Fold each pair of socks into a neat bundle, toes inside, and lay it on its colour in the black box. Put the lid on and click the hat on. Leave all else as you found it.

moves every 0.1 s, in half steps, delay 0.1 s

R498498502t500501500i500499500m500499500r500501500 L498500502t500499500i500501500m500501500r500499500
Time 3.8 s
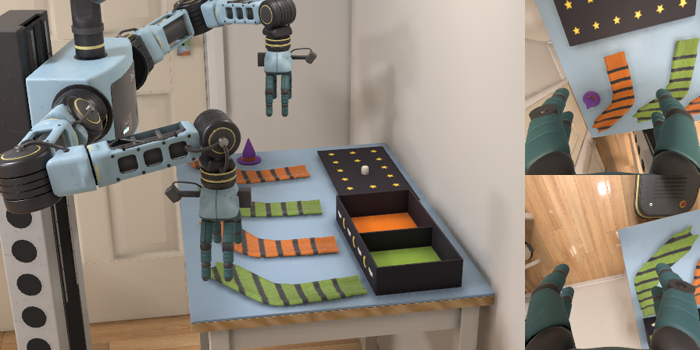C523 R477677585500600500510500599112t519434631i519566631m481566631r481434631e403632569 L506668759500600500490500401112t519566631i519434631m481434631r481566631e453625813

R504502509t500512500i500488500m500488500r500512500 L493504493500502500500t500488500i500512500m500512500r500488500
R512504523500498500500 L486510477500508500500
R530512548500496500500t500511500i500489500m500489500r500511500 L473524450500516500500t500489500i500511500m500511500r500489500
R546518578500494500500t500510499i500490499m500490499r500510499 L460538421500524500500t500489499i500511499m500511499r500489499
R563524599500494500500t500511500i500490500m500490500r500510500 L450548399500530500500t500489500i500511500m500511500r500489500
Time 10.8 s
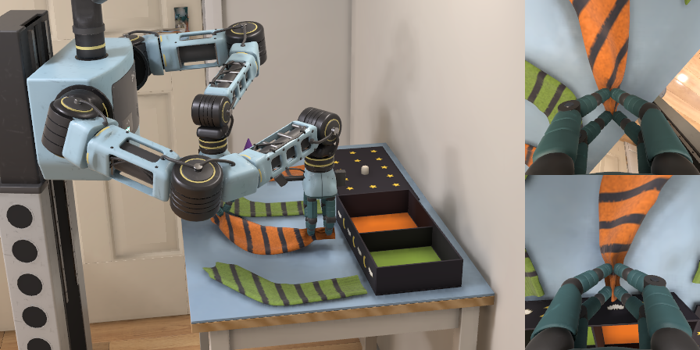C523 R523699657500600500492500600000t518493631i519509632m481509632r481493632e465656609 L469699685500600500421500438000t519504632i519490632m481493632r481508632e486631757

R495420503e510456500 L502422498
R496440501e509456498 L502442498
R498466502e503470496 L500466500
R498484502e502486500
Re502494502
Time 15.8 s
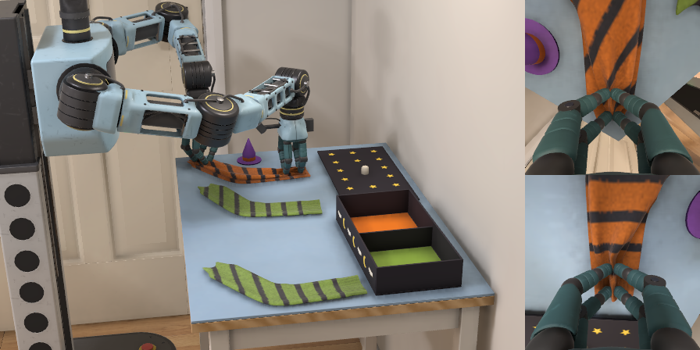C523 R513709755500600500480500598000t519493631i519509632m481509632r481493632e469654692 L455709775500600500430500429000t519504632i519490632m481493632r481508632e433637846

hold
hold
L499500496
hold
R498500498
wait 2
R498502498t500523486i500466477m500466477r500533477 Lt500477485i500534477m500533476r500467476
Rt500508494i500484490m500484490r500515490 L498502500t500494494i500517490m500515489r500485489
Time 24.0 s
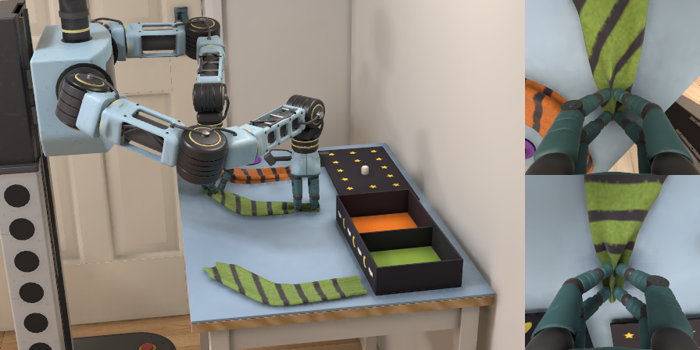C523 R518710703500600499496501600000t518495631i519511631m481508630r481492630e465656649 L464710733499600500420500440000t519507632i519492632m481493632r481509632e457639807

R496440501 L500442500
R493418503 L498420500
R491404502 L500408500
R493406503 L502406498
R495420503 L502422498e498462502
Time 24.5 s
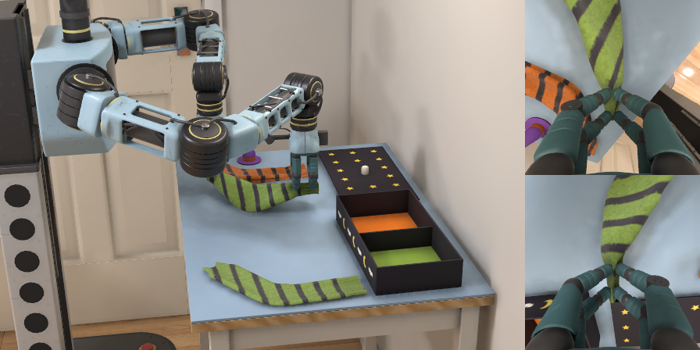C523 R518695704500600499496501600000t518495631i519511631m481508630r481492630e466652648 L465695733500600500420500440000t519507632i519492632m481493632r481509632e457634808

R495440503 L500440498e498470502
R496464501 L500466500e498480500
hold
hold
hold
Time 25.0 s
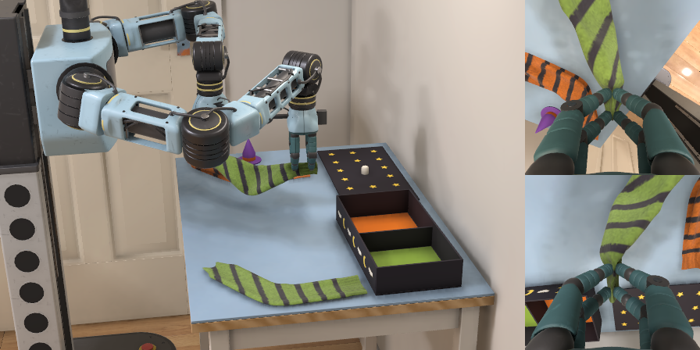C523 R517685704500600499496501600000t518495631i519511631m481508630r481492630e467647649 L466685732499600500420500440000t519507632i519492632m481493632r481509632e456627808

hold
hold
B500495500
B500486500
B500475500
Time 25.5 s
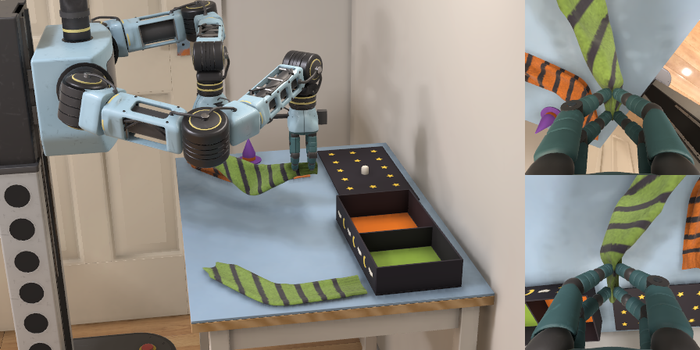C523 R517685703500600499496501600000t518495631i519511631m481508630r481492630e467647648 L466685732499600500420499440000t519507632i519492632m481493632r481509632e457627807

B500465500
B500455501
B500448501
B500442501
B500438500
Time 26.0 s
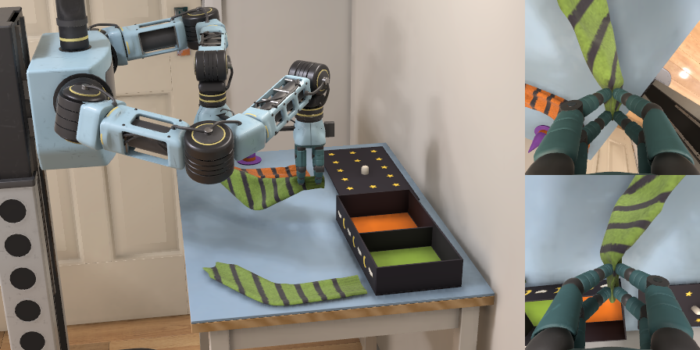C523 R520685684500600499496501600000t518495631i519511631m481508630r481492630e470647629 L468685713499600500420499440000t519507632i519492632m481493632r481509632e459627788

B500436500
B500436500
B500437501
B500441501
B500447500
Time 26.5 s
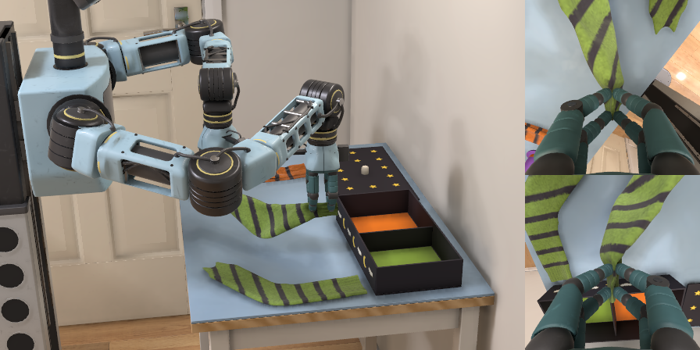C523 R524685648500600499496501600000t518495631i519511631m481508630r481492630e474647596 L473685676499600500420500440000t519507632i519492632m481493632r481509632e463627755

B500454500
B500463500
B500472501
B500483500
hold
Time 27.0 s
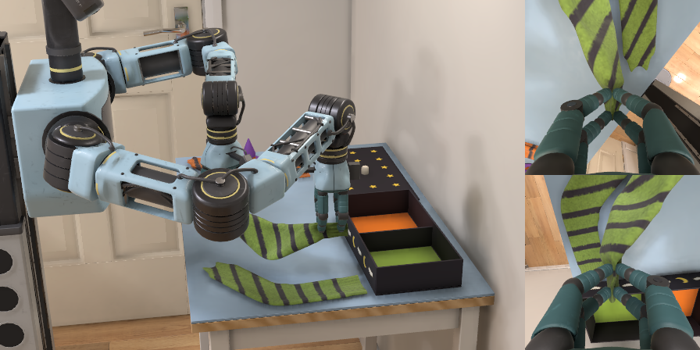C523 R527685627500600499496501600000t518495631i519511631m481508630r481492630e477647574 L475685655499600500420500440000t519507632i519492632m481493632r481509632e466627733

hold
hold
hold
hold
hold
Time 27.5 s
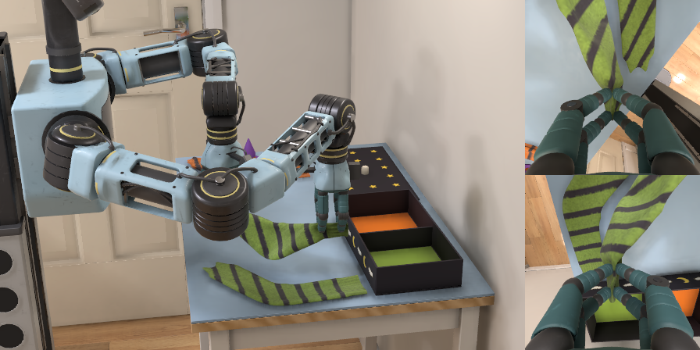C523 R527685627500600499496501600000t518495631i519511631m481508630r481492630e478647572 L475685655499600500420500440000t519507632i519492632m481493632r481509632e466627731

hold
hold
R498498489500498500500 L497498485500498500500
R499498473500494500500 L493498462500494500500
R500498447500488500500 L490498423500488500500
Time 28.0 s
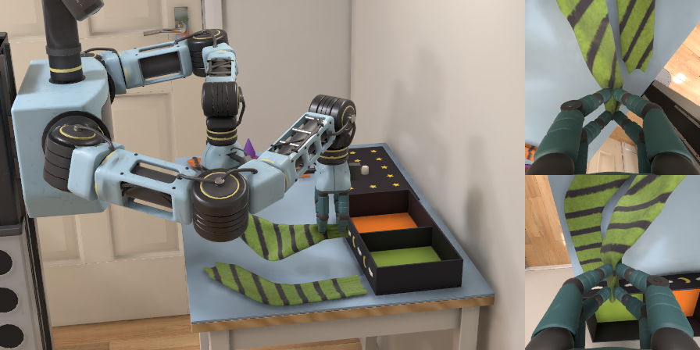C523 R527685627500600499496501600000t518495631i519511631m481508630r481492630e477647571 L475685655499600500420500440000t519507632i519492632m481493632r481509632e466627730

R502498425500482500500 L488498392498484498500
R502500413500480500500 L486500371498480498500
R502510413502480498500 L484508371498478498500
R500536435500484498500 L486534402498484498500t500474483e492514401
R501560462500490500500 L491562441498490498500e493524440
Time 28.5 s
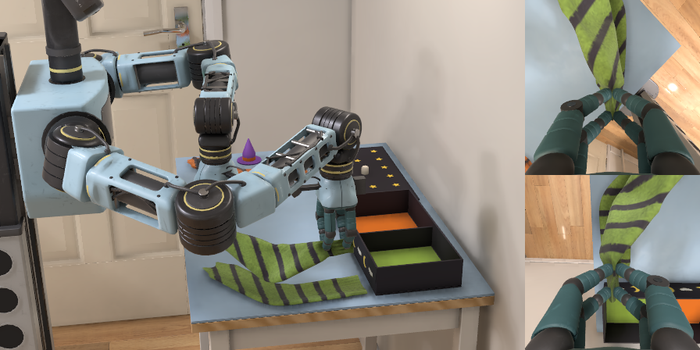C523 R528686609500600500482500598000t518495631i519511631m481508630r481492630e472647561 L473686629499600501429500429000t519507632i519492632m481493632r481509632e468628708

R502568490 L497570483
R504562509 L502564509
R506550520 L504552523
R510544524 L503546527498500500500
R511540527 L503542529
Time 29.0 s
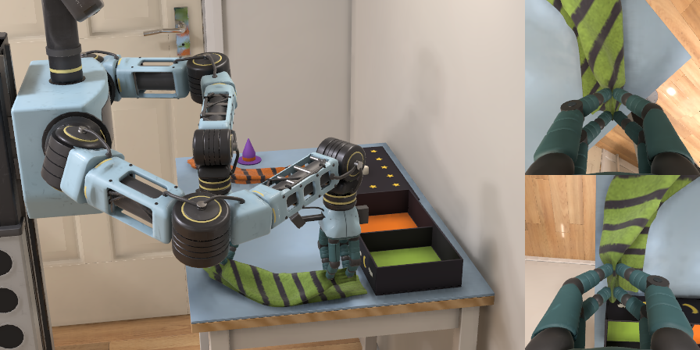C523 R529700608499600500479500598000t518495631i519511631m481508630r481492630e470652560 L473700627500600500431500427000t519507632i519492632m481493632r481509632e467633702

R511538529 L504538531
R509534526 L503536529
R508528524 L503530525
R505518515 L499518516
hold
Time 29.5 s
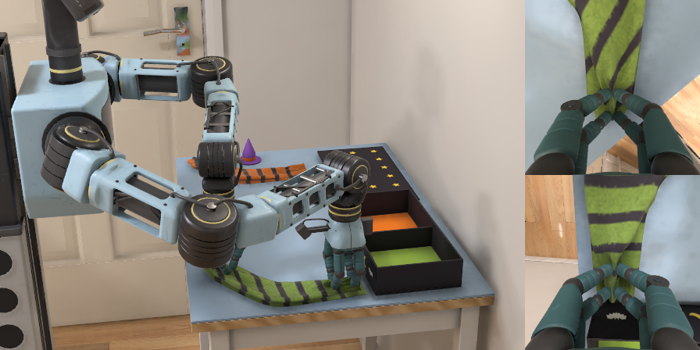C523 R532708613499600500479500598000t518495631i519511631m481508630r481492630e472655565 L474708633500600500431500427000t519507632i519492632m481493632r481509632e468637707

R498500502500500498500
R498498502 L498500502
hold
Ri500465476m500467477 Li500538472m500538472r500462472
R498500502t500515491i500475485m500477486r500523486 L500502502t500483490i500527482m500527482r500472482
R498502502t500496498i500496496m500499497r500502497 L500504502t500502497i500503495m500503495r500496495
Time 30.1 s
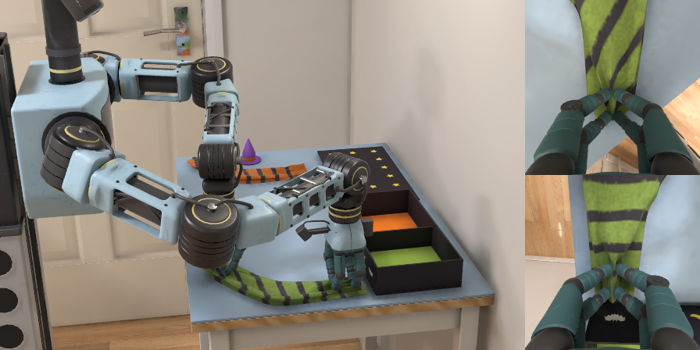C523 R532709614500600500479500598000t518495631i519511631m481508630r481492630e473656566 L474709633500600500431500427000t519507632i519492632m481493632r481509632e468638708

Rt500482500i500512500m500515501r500486501 Lt500516500i500485499m500485499r500514499
Rt500480500i500516500m500518501r500482501 Lt500519500i500481499m500481499r500518499
Rt500482501i500518502m500519502r500481502 Lt499518501i500480501m500480500r500519500
Rt500493501i500509501m500510501r500491501 L498498502t499508500i500490500m500490500r500510500
Ri500503500m500503500 Lt500504500i500497500m500497500
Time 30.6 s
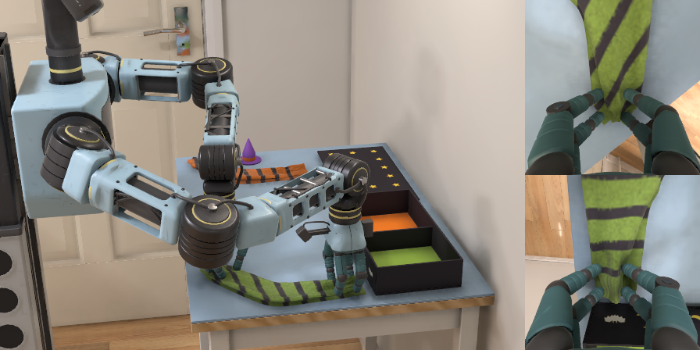C523 R532709614500600500479500598031t518476631i519523631m481522631r481477631e473656566 L474709633500600500431500427030t519524631i519478631m481477631r481522631e468638708

R498496502t500501500r500501500 L498496502t500501500r500500501
R498490502i500499500r500501500 L498492502t500498499i500504499m500504499r500496499
R498482502 L498484502t500493499i500510498m500510498r500490498
R498474502 L498474502t500489497i500516495m500516495r500484495
R498466502 L498466502t500490498i500514496m500514496
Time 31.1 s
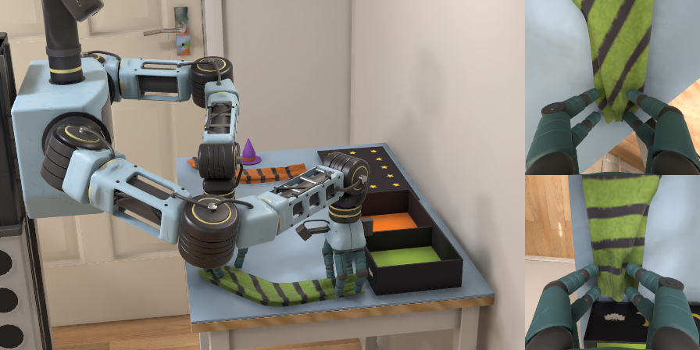C523 R532708614500600500479500598034t518475631i519525631m481526631r481475631e473656566 L474708633500600500431500427032t518525630i519477630m481477630r481523630e468638708

R498460500 L498462502t500504501i500493502m500493502r500507502e500478502
R498458500t500497500i500503500m500503500r500497500 L498462502t500510503i500485504m500485504r500515504
R498456500 L498472502t500511502
R496454501 L497486506500502500500
R489446506500498500500m500501500 L496494524500508500500t500502500
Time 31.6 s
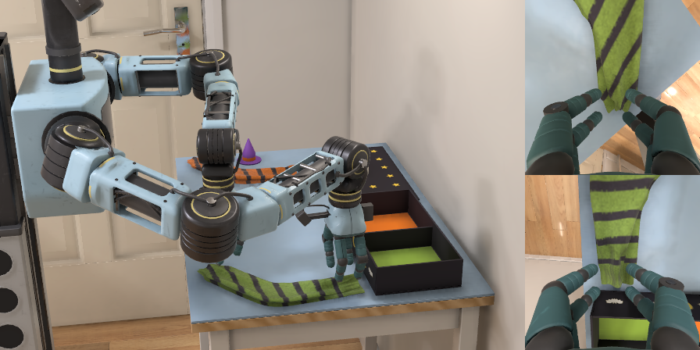C523 R532701614500600500479500598036t518473631i519526631m481526631r481474631e473653565 L474701633500600500431500427031t518525631i519478630m481478631r481523631e468634709

R478442508500494500500e503476494 L493496548500514500500r500501500
R465458514498490500500e498484489 L486492585500526500500
R452482519498486500500e493494484 L482490615500536500500
R443502522498484500500 L481490635500542498500
R441508521500484500500 L480490641500544498500
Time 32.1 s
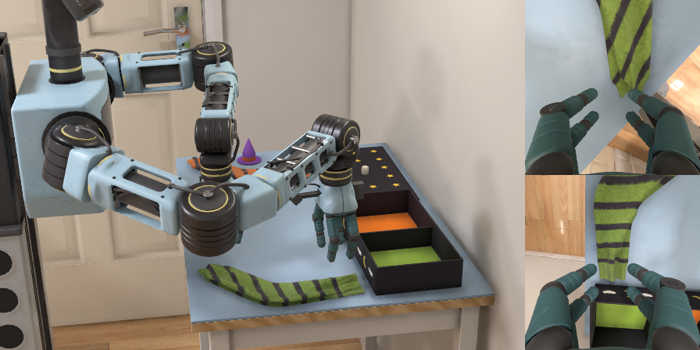C523 R527690615501600500474501597040t518472631i519528631m481528631r481472631e473649563 L472699646501600499422500438040t518528631i519472631m481472631r481528631e468632722

R441512519500484502500 L480492641502544500500e454488634
R441512519500484502500 L478492640504544501500e441484631
R441512521498482502500 L478494640504546501500
R441512521498482500500 L480494641502546500500
R443512522500482500500 L480498641502546500500
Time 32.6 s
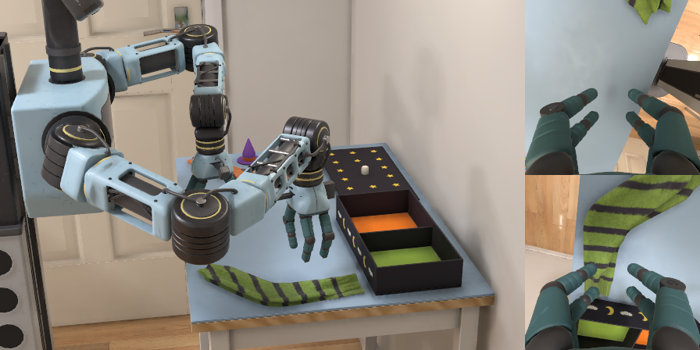C523 R515693620501600499462501592040t518472631i519528631m481528631r481472631e470651559 L469697676502600499406501467040t518528631i519472631m481472631r481528631e457629752

R443512520500484500500 L480498641502544500500
R443512520500484502500 L480500641502544500500
R441512519500484502500 L480502641504544501500
R441512519500484500500 L480504641504544499500
R441512519500484500500 L480506641502544498500
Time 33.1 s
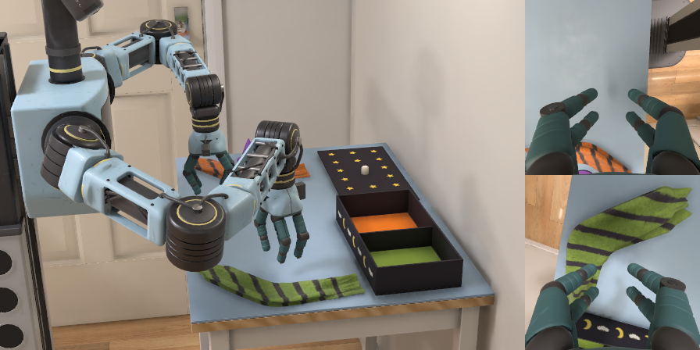C523 R502696625501600499450502587040t518472631i519528631m481528631r481472631e468653557 L465697707502600498400502501040t518528631i519472631m481472631r481528631e429632776

R444512518498484500500 L478508640502544498500
R444512518498484500500 L478510640502546500500
R444512518498482500500 L480510641504546501500
R444512518500482500500 L480512641504544501500
R444514518500484502500 L480512641504544499500e405518486
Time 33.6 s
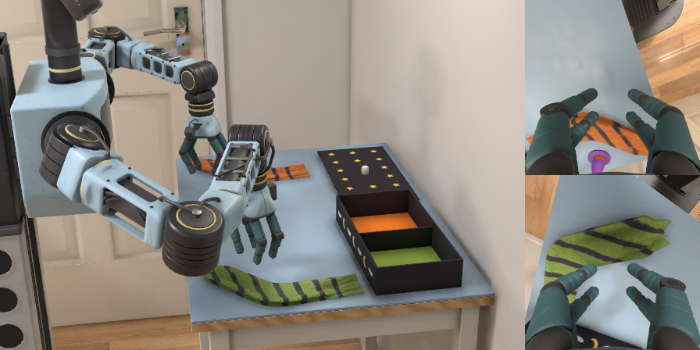C523 R489699629503600498440503580040t518472631i519528631m481528631r481472631e467655557 L461699738502600497406503535040t518528631i519472631m481472631r481528631e397637783

R444514518500484502500 L480512639502544498500e424518484
R446514518500484500500 L481512631502542498500e442516485
R452510515500486500500 L482512617502538500500e461510489
R461510511500490500500 L484510593502530500500
R472508507500492500500 L489506567502522500500
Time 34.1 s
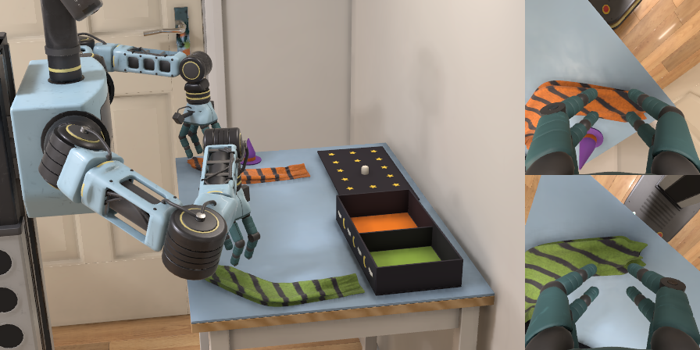C523 R478702633503600498430504571040t518472631i519528631m481528631r481472631e468658559 L457702768503600497422504563040t518528631i519472631m481472631r481528631e380641780

L495504538
R492500500
hold
L498498500
hold
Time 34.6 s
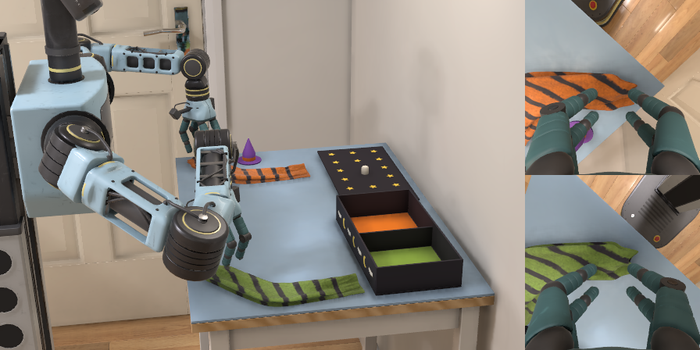C523 R474703634503600498428504569040t518472631i519528631m481528631r481472631e468659560 L456703776502600497429504570040t518528631i519472631m481472631r481528631e378641780

hold
hold
R499500496 L499498496
R499502496
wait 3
R498500498
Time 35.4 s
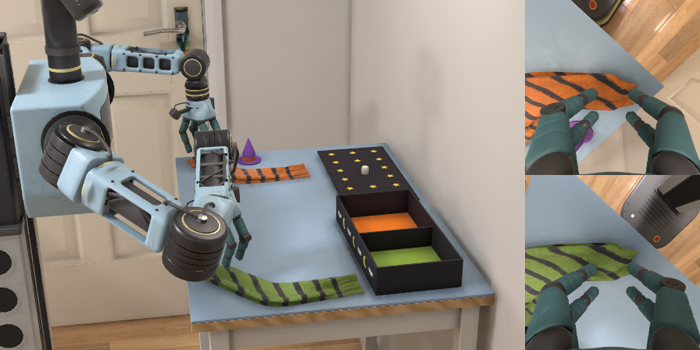C523 R474703634503600498428504569040t518472631i519528631m481528631r481472631e468659560 L456703776502600497429504570040t518528631i519472631m481472631r481528631e378641780

R493510495500492502500 L498508498502500498500
R488520490500486502500 L498520498
R484528489500486500500 L496528497
R486526489 L496526497
R489520492 L496518497
R495512495 L498506498
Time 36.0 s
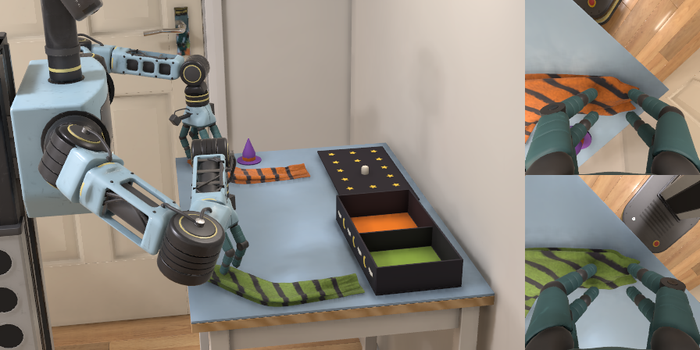C523 R472707633503600498423504564040t518472631i519528631m481528631r481472631e466660558 L455707776503600498429503570040t518528631i519472631m481472631r481528631e378641780

R498506498
R498504498 L498498498
R498504498 L498500498
R498506498t500505500i500495500m500495500r500505500 L498502498t500495500i500506500m500506500r500494500
R501506496 L501504496
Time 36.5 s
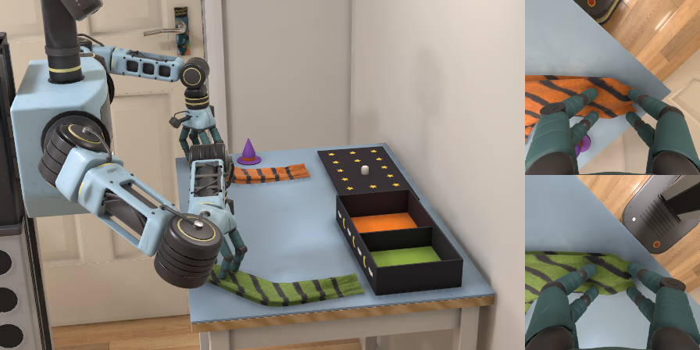C523 R472709632503600498423504563040t518472631i519528631m481528631r481472631e465661557 L455708776503600498429503570040t518528631i519472631m481472631r481528631e378641780

R503506494i500495500m500495500r500505500 L503504494t500495500
R503506494t500505500i500495500m500495500r500505500 L505504493t500495500i500506500m500506500r500494500
R505506495t500505500i500495500m500495500r500505500 L505504493t500495500i500506500m500506500r500494500
R505504493m500495500r500505500 L503504493t500495500i500506500m500506500r500494500
R505504493t500505500i500495500m500495500r500505500 L503504494t500495500i500506500m500506500r500494500
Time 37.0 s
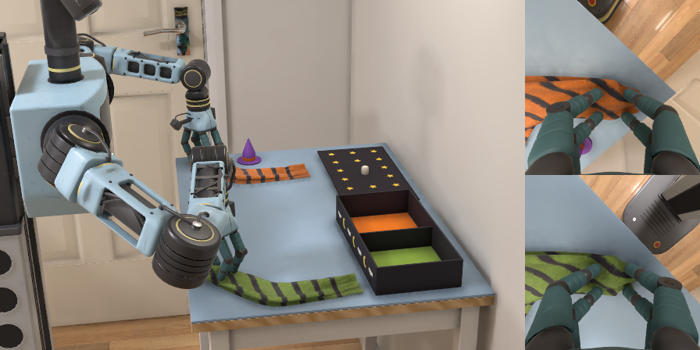C523 R472710632503600498423503564028t518479631i519523631m481521631r481478631e465661557 L456709775503600498429503570024t518521631i519480631m481480631r481520631e380640780

R505504493t500505500m500495500r500505500 L503504493t500495500i500506500m500506500r500494500
R505504495t500504500i500496500m500495500r500505500 L503504493t500495500i500506500m500506500r500494500
R505504495t500505500i500501500m500495500r500505500 L503504494t500495500i500506500m500506500r500494500
R505504495t500505500m500495500r500505500 L503502494t500495500i500506500m500506500r500494500
R505502493500500500500m500495500r500505500 L503502494t500495500i500506500m500506500r500494500
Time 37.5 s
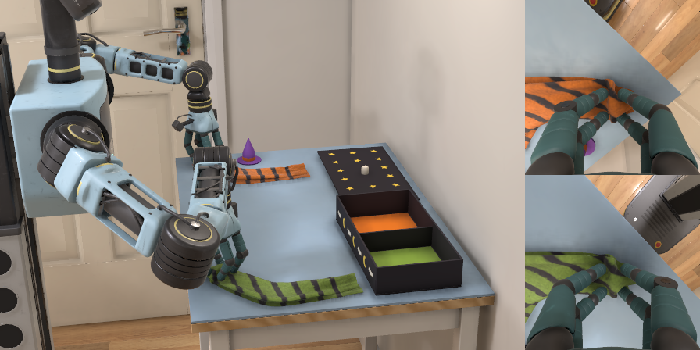C523 R473710631503600498423503564017t518485631i519519631m481515631r481485631e464660556 L457710774503600498429503570010t518514631i519487631m481488631r481512632e381640780

Rt500505500m500495500r500505500 L503504494t500495500i500506499m500506499r500494499
R503504494t500505500i500501500m500495500r500505500 L503504494t500495500i500506499m500506499r500494499
R503504494t500504500m500495500r500505500 L503504494t500495500i500506499m500507499r500493499
R505504495t500505500m500494500r500505500 L503502493t500499499r500498499
R505504495t500505500i500501501m500494500r500505500 L503504493t500493497i500509496m500510495r500490495
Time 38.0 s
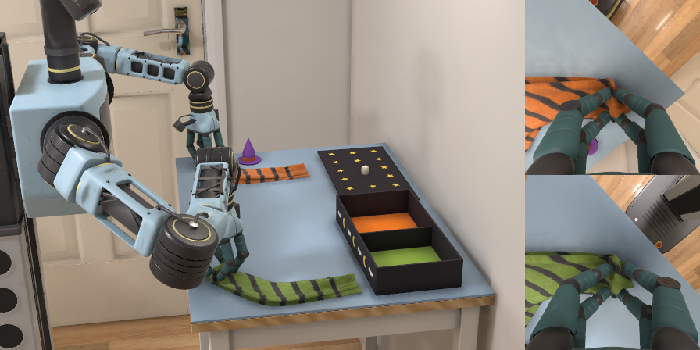C523 R475710630503600498423503563014t518492631i519522631m481509632r481491631e464660555 L458709773503600498429503570002t518510632i519492632m481492632r481508632e382640781

Rm500498499r500506499 L503504494t500483492i500523487m500524486r500475486
Rt500505500r500507499 Lt500475486i500533477m500534476r500463475
Rt500505500r500508499 Lt500473484i500536473m500537472r500461472
Rt500508496i500485496m500481492r500515493
Rt500516490i500471488m500467482r500528482
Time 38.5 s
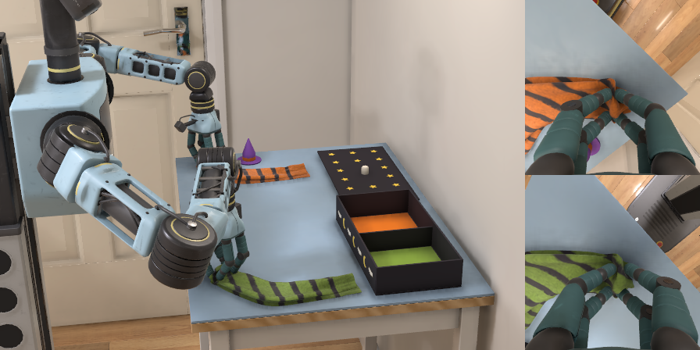C523 R475709629503600498423503564008t518498631i519523631m481511633r481494632e464659555 L459709773503600498429503570000t518509631i519493632m481493632r481508632e383640781

Rt500522484i500462479m500457470r500537471
hold
Rt500520486
R501496496500496502500 L501494496500498500500
R503482494500492502500 L503480494500492502500
R512466488500484502500 L510464488500484502500
R520452481500476502500 L518450479502478502500
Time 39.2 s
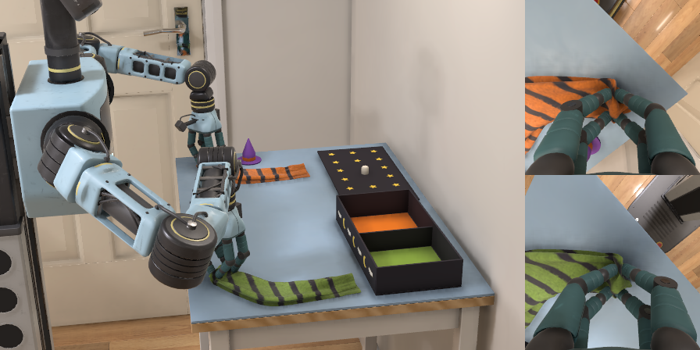C523 R476709629502600498422503563001t519501629i519518630m481509633r481494632e464659555 L459709772503600498428503569000t518509631i519493632m481493632r481508632e383640781

R530450473502472502500 L526450470502474502500
R537456466501472504500 L536456462504472503500
R548470462502472502500 L544470460502472502500
R556482464502472502500 L553480459502472502500
R559496468502474500500 L556494464500474502500
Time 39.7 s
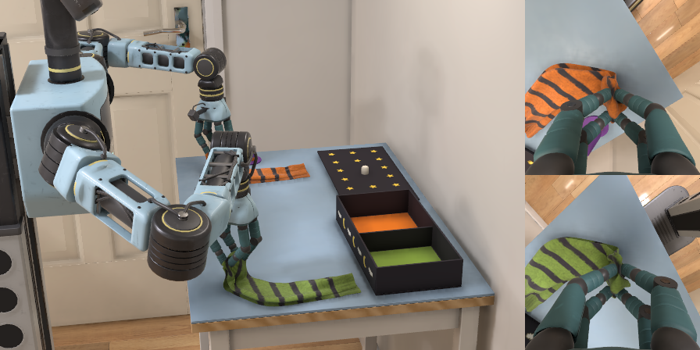C523 R483699623500600499411501546001t519501629i519518630m481509633r481494632e462653551 L466699766501600500416501554000t518509631i519493632m481493632r481508632e391638783

R560506475500474500500 L559504468500474500500
R559518481500478500500 L556518474500478498500
R552530485500480500500 L551530479500480498500
R537536489500488498500 L535536486
R518534493 L518534493m500537472
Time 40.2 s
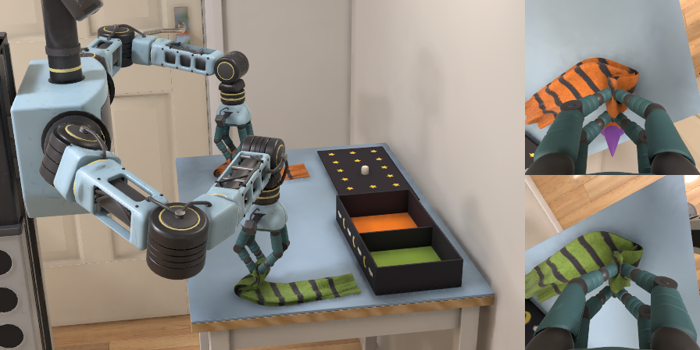C523 R496701618499600500404499528001t519501629i519518630m481509633r481494632e462652550 L479701760500600500407500537000t518509631i519493632m481493632r481508632e406636783

R505524497500498498500 L505522497500498498500
R498512500
L498504500
hold
L498500500
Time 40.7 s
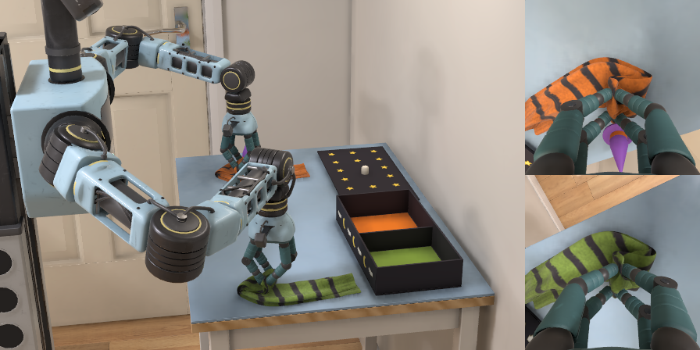C523 R499706617499600500403500525001t519501629i519518630m481509633r481494632e462654550 L481706759500600500406500534000t518509631i519493632m481493632r481508632e409637783

Rm500461472
R500500498t499513491i500472486m500467478r500530479 L500498498t501480488i500529480m500530479r500469479
R505500497t499492499i500491496m500491493r500506493 L505498497t501499497i500505494m500506494r500493494
R507500497t499473502i500510501m500517499r500480499 L507498495t501519500i500480500m500481499r500519499
R509498498t500469502i500517501m500525499r500473499 L507500495t501524500i500473500m500474499r500526499
R509498498t500471501i500521502m500529499r500470499 L507500495t500526501i500471501m500472500r500529500
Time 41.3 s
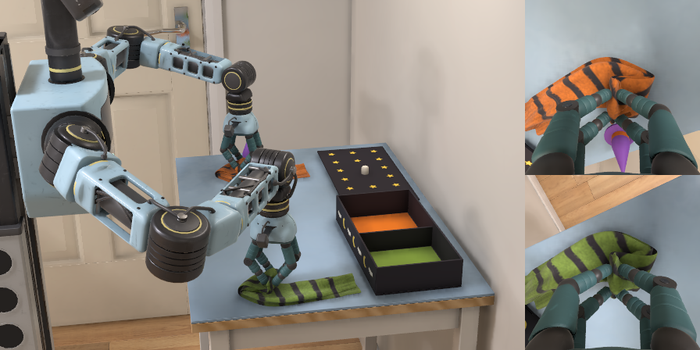C523 R500706617499600500403500525015t518486630i519518629m481513631r481488631e462654551 L482706758500600500406500534014t518517631i519487630m481487630r481513630e410637782

R509498496t500486500i500512501m500516500r500483500 L507498495t500512500i500484500m500484500r500516500
R507500495t500496500m500506500r500494500 L509498496t500503500i500495500m500494500r500506500
R507500495 L509498496t500498500
R513500494m500499500 L513500494i500503500m500503500r500497500
R524500492r500501500 L522500490t500495499i500508499m500509499r500491499
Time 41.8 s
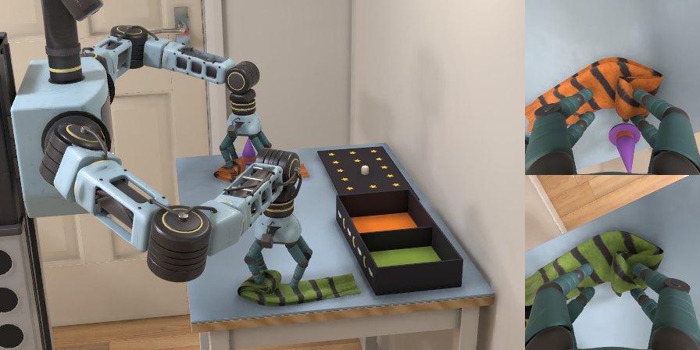C523 R502706616499600500403500525050t519467631i519533631m481534631r481466631e462654551 L484706758500600500406500534051t519534631i519467631m481466631r481534631e412636782

R534500490e505502505 L533500486t500493499i500511498m500512498r500488498e543490490
R545500488e514494513 L544500484i500508499m500508499r500492499
R549496487e515494515 L548496483
R550490485 L548490483t500498500
R543474486 L542474483m500500501
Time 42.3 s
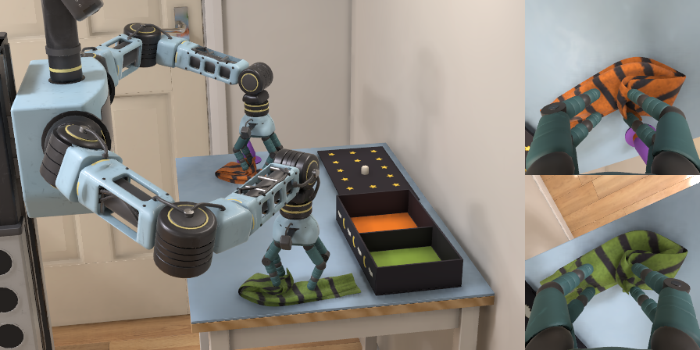C523 R511706614499600500403499525050t519467631i519533631m481533631r481467631e464653553 L493706755500600500406500534035t519527630i519476630m481476630r481523630e421635780

R534456490t500502500i500498500m500498500r500502500 L533456486r500500501
R527454495500494500500t500504499i500494499m500495499r500505499 L528456491500494500500t500500501i500499501m500499501r500501501
R523464498500486500500t500501500i500499500m500499500r500501500 L525470499500484502500t500502501i500496501m500497501r500504501
R530470504500468502500t500505499i500493499m500493499r500507499 L536488505501464504500t500503501i500494501m500494501r500506501
R543466508499448504500t500500501i500500501m500499500r500501500 L551500512501442504500t500503500m500494500
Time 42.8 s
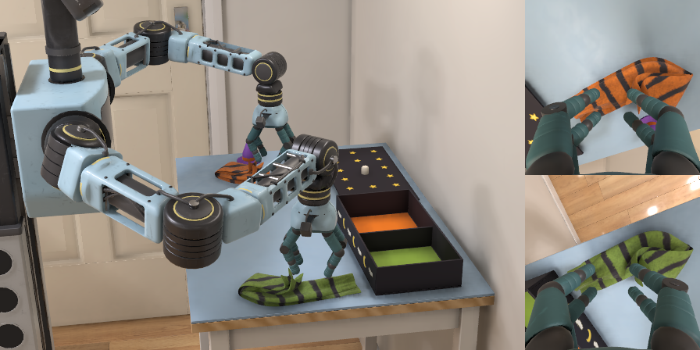C523 R518699613499600500402499522044t519470631i519530631m481531631r481469631e467651556 L500699752499600500405500531035t519527631i519475631m481476631r481524631e428633777

R553462512499436506500 L563512512501428506500r500504500
R555462512501434506500 L564524514501426506500i500498500
R541492510501452504500i500501500 L547522509501446504500
R522534504500474500500 L524514504502470500500
R504558501
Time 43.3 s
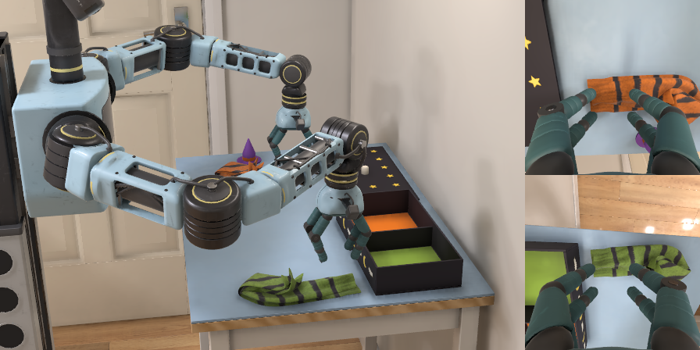C523 R529693615494600499403494478044t519469632i519530632m481529631r481471631e474647565 L513702755494600499402494482043t519530631i519470631m481470631r481530631e441634770

R496558497500498498500
R496538499
R498520498
hold
hold
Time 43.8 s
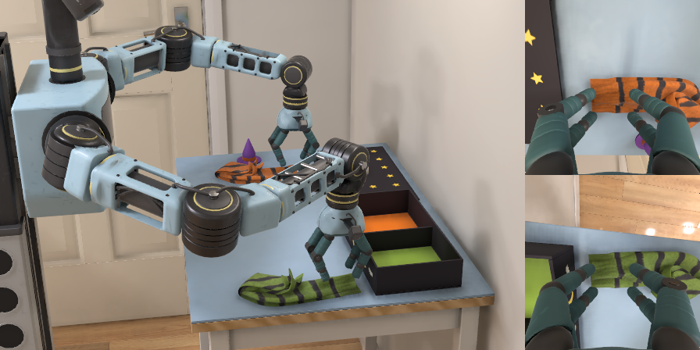C523 R529703615495600499403495476044t519469632i519530631m481529631r481471631e474651566 L513703755495600499402495480043t519530631i519470631m481470631r481530631e441635769

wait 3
R496508501 L498506500
R492520500500502500500 L498518500
R490528500 L496526499
R490528500 L496528499
R492522500 L496522499
